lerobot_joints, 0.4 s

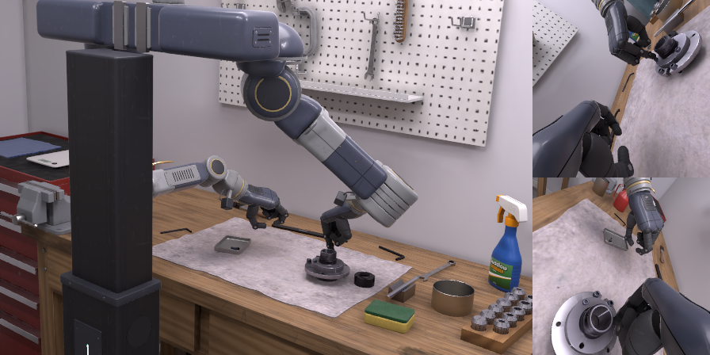R joints 48 50 -88 71 85 -59 -65, 485 -132 64, 0 0 -100, 18 98 0, 0, tips 21 44 80, 17 46 124, 6 44 74, -10 40 66, -22 39 60. L joints 56 -3 -63 92 29 -42 -62, 494 70 72, 42 1 -91, -61 74 -27, 8, tips 17 -30 106, 18 -64 108, 7 -43 74, -10 -40 66, -21 -39 60. Torso joints 788. Base. Camera -932 -956 677, 78 57 -26, 60 -80 4
{"right_j1.pos": 47.6, "right_j2.pos": 49.9, "right_j3.pos": -88.3, "right_j4.pos": 71.3, "right_j5.pos": 84.6, "right_j6.pos": -59.4, "right_j7.pos": -64.8, "right_grip.pos": 0, "right_thumb_x.pos": 20.9, "right_thumb_y.pos": 44.2, "right_thumb_z.pos": 80.4, "right_index_x.pos": 17.5, "right_index_y.pos": 46.3, "right_index_z.pos": 123.7, "right_middle_x.pos": 6.1, "right_middle_y.pos": 43.6, "right_middle_z.pos": 74.5, "right_ring_x.pos": -10.0, "right_ring_y.pos": 40.0, "right_ring_z.pos": 66.0, "right_little_x.pos": -22.1, "right_little_y.pos": 38.6, "right_little_z.pos": 59.7, "left_j1.pos": 56.4, "left_j2.pos": -3.4, "left_j3.pos": -63.1, "left_j4.pos": 92.4, "left_j5.pos": 28.8, "left_j6.pos": -42.5, "left_j7.pos": -62.1, "left_grip.pos": 8, "left_thumb_x.pos": 17.3, "left_thumb_y.pos": -30.3, "left_thumb_z.pos": 106.1, "left_index_x.pos": 17.9, "left_index_y.pos": -63.6, "left_index_z.pos": 108.1, "left_middle_x.pos": 6.7, "left_middle_y.pos": -43.1, "left_middle_z.pos": 74.0, "left_ring_x.pos": -10.1, "left_ring_y.pos": -40.0, "left_ring_z.pos": 65.8, "left_little_x.pos": -21.3, "left_little_y.pos": -38.7, "left_little_z.pos": 59.6, "t1.pos": 788.2, "forward.pos": 0.0, "left.pos": 0.0, "turn_left.pos": 0.0}

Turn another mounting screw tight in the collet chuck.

{"right_j1.pos": 61.3, "right_j2.pos": 36.6, "right_j3.pos": -95.0, "right_j4.pos": 88.6, "right_j5.pos": 39.9, "right_j6.pos": -49.5, "right_j7.pos": -5.3, "right_grip.pos": 0, "right_thumb_x.pos": 21.5, "right_thumb_y.pos": 43.9, "right_thumb_z.pos": 80.3, "right_index_x.pos": 16.0, "right_index_y.pos": 55.3, "right_index_z.pos": 126.5, "right_middle_x.pos": 6.1, "right_middle_y.pos": 43.6, "right_middle_z.pos": 74.4, "right_ring_x.pos": -10.1, "right_ring_y.pos": 40.0, "right_ring_z.pos": 65.9, "right_little_x.pos": -22.2, "right_little_y.pos": 38.5, "right_little_z.pos": 60.3, "left_j1.pos": 56.2, "left_j2.pos": -2.9, "left_j3.pos": -63.5, "left_j4.pos": 92.3, "left_j5.pos": 28.7, "left_j6.pos": -42.4, "left_j7.pos": -61.3, "left_grip.pos": 9, "left_thumb_x.pos": 17.3, "left_thumb_y.pos": -30.3, "left_thumb_z.pos": 106.1, "left_index_x.pos": 17.9, "left_index_y.pos": -63.0, "left_index_z.pos": 108.3, "left_middle_x.pos": 6.6, "left_middle_y.pos": -43.1, "left_middle_z.pos": 74.1, "left_ring_x.pos": -10.1, "left_ring_y.pos": -39.9, "left_ring_z.pos": 65.8, "left_little_x.pos": -21.0, "left_little_y.pos": -38.8, "left_little_z.pos": 59.6, "t1.pos": 787.4, "forward.pos": -0.1, "left.pos": 0.0, "turn_left.pos": 0.0}
